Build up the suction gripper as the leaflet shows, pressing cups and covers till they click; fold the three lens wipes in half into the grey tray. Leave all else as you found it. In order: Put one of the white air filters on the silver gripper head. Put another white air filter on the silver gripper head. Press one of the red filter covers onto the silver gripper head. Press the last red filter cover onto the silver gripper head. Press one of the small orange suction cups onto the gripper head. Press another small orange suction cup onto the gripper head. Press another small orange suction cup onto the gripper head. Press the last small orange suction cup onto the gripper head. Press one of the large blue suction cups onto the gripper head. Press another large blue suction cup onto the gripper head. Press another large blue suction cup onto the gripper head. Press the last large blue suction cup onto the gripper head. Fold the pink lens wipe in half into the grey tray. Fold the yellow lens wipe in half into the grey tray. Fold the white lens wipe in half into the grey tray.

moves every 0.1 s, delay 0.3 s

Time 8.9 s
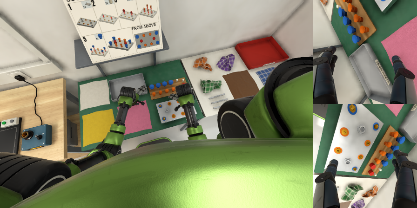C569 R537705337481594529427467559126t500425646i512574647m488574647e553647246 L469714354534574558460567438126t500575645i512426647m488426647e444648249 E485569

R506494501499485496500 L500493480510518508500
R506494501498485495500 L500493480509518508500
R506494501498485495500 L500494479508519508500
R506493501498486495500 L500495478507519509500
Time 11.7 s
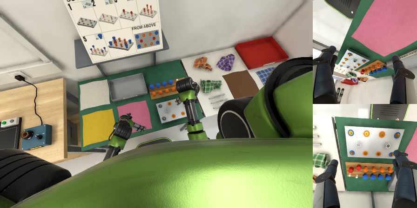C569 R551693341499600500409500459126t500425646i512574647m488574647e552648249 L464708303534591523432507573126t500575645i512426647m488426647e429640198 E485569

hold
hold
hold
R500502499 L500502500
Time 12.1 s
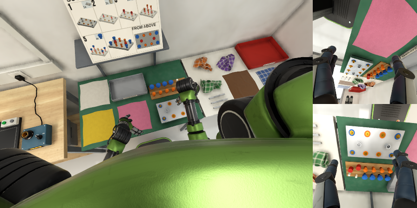C568 R555697340500600500410500457126t500425646i512574647m488574647e556652248 L465712298528594520442500581126t500575645i512426647m488426647e430642193 E485569

R500508499e500508500 L500508499e500509501
R500517499e500518500 L500516499e500518501
R500526499e500526500 L501526499e499526501
R500531500e500528500 L501532500e500529502
R500532500e500528500 L500533500e500529502
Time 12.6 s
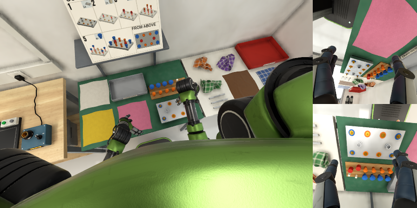C569 R551694341500600500410500457126t500425646i512574647m488574647e552648249 L461709299528594520442500581126t500575645i512426647m488426647e427637194 E485569

R500531500e500528500 L500531500e500528501
R500528500e500528500 L500528499e500528500
R500524499e500528500 L500524499e500528500
R500517499e500525501 L500517499e499524499
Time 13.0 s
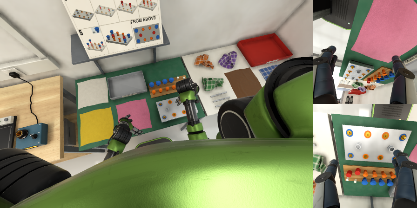C569 R553700337500600500410500457126t500425646i512574647m488574647e554652245 L463715295528594520442500581126t500575645i512426647m488426647e428643191 E485569

hold
hold
R501501500
hold
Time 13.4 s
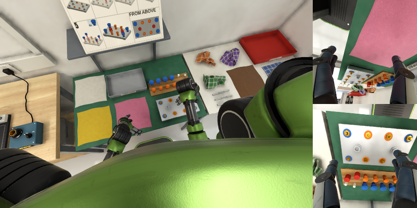C569 R553700338500600500410500457126t500425646i512574647m488574647e555654246 L464715295528594520442500581126t500575645i512426647m488426647e429644191 E485569

hold
hold
R500500501t500502500i500498500m500498500
R500501503t500511500i500489500m500489500
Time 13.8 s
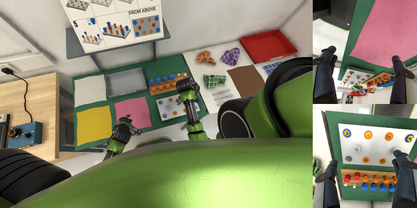C569 R560697335500600500409500458126t500425646i512574647m488574647e560652243 L470712293528594520443500582126t500575645i512426647m488426647e434642189 E485569

R501501507t500512500i500488500m500488500
R502502510t500511499i500489499m500489499
R502502515t500510499i500490499m500490499
R503503519t500511500i500489500m500489500
R503504523t500512500i500488500m500488500
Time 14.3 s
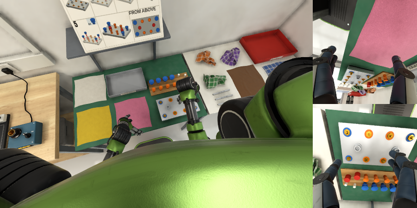C569 R560697335500600500409500458113t500434646i512564647m488564647e560652244 L470712293528594520443500582126t500575645i512426647m488426647e434642189 E485569

R504504525t500513500i500487500m500487500
R503504526t500512500i500488500m500488500
R504504526t500512500i500488500m500488500
R504504526t500512500i500488500m500488500
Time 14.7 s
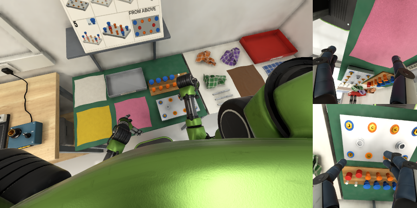C569 R561698342500600500409500458083t500449646i512549647m488549647e558653250 L470712293528594520443500582126t500575645i512426647m488426647e434642189 E485569

R504504526t500512500i500488500m500488500
R503504526t500504500i500497500m500497500
R503504526t500515497i500489498m500489498
R503504527t500503500i500498500m500498500
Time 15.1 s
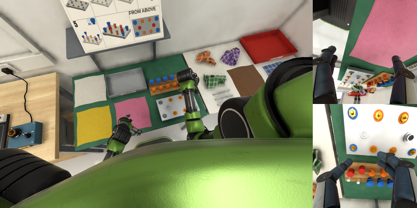C568 R556702356500600500409500458054t500464646i512535647m488535647e551656262 L464714297528594520442500582126t500575645i512426647m488426647e428644193 E485569

R504504526t500513497i500489498m500489498
R504504526t500496501i500501501m500501501
R504504526t500496501
R503504526
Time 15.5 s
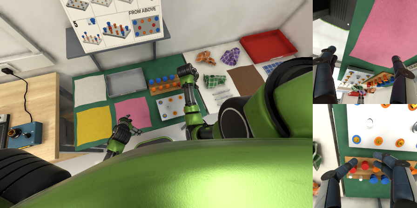C568 R557704365500600500409500458036t500474645i512527646m488527646e550656271 L464714297528594520442500582126t500575645i512426647m488426647e428644192 E485569

R504504526
R504504526
R504504526500499500500
R504504525
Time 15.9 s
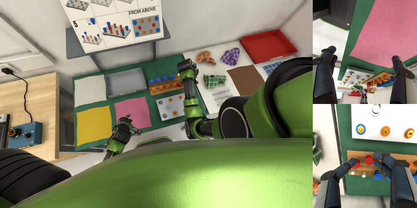C568 R558706374500600500409500458039t500472645i512527647m488527647e550655279 L464714297528594520442500582126t500575645i512426647m488426647e428644192 E485569

R503504525
R503504525
R503503526
R504503526
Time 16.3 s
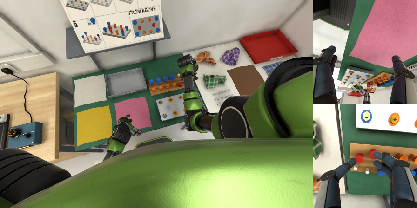C568 R559707383500600500410500457039t500471645i512528647m488528647e549653288 L464714297528594520442500582126t500575645i512426647m488426647e428644192 E485569

R504504526
R504507525
R503509523
R502511521
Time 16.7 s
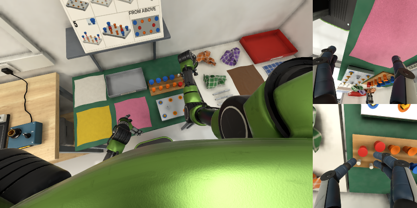C568 R560709391500600499410500457039t500471645i512528647m488528647e549650297 L464714297528594520442500582126t500575645i512426647m488426647e428644192 E485569

R501512519
R501511516
R501509512
R501506508
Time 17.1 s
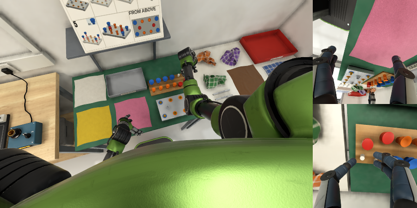C568 R561712399500600499410500457039t500471645i512528647m488528647e549646305 L464714297528594520442500582126t500575645i512426647m488426647e428644192 E485569

R501504506
hold
hold
hold
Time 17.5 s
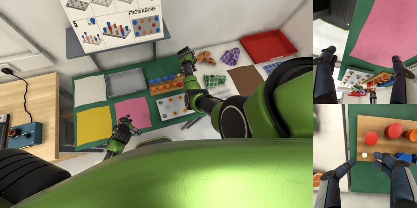C568 R562715404500600500410500457039t500471645i512528647m488528647e549643311 L464714297528594520442500582126t500575645i512426647m488426647e428644192 E485569

hold
hold
hold
R500498498
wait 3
R500501499t500504500i500496500m500496500
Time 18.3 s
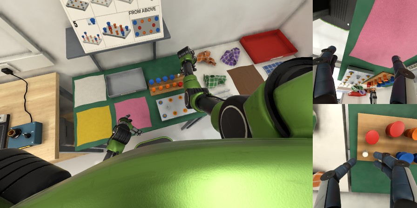C568 R562716404500600500410500457039t500471645i512528647m488528647e549642312 L464714297528594520442500582126t500575645i512426647m488426647e428644192 E485569

R500504499t500505500i500495500m500495500
R500507499t500505500i500495500m500495500
R500509499t500504499i500497499m500497499
R500510500t500510497i500492498m500492498
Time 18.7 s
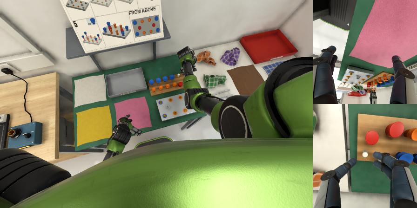C568 R562716404500600500410500457036t500473645i512526647m488526647e549642312 L464714297528594520442500582126t500575645i512426647m488426647e428644192 E485569

R500511500t500503499i500497499m500497499
R500511500t500506498i500495499m500495499
R500511499t500495502i500503501m500503501
R500511499
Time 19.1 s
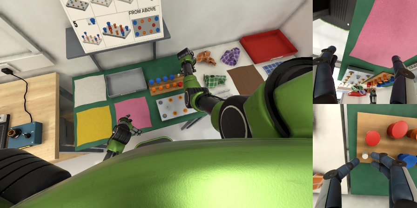C568 R562719404500600500410500457025t500479644i512521646m488521646e549642313 L464714297528594520442500582126t500575645i512426647m488426647e428644192 E485569

R500511499
R500509499
R500507499
hold
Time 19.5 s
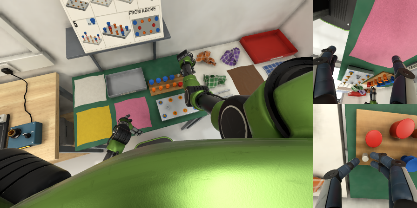C568 R562723404500600500410500457025t500478645i512521646m488521646e549640315 L464714297528594520442500582126t500575645i512426647m488426647e428644192 E485569

hold
hold
hold
Rt500505500i500496500m500496500
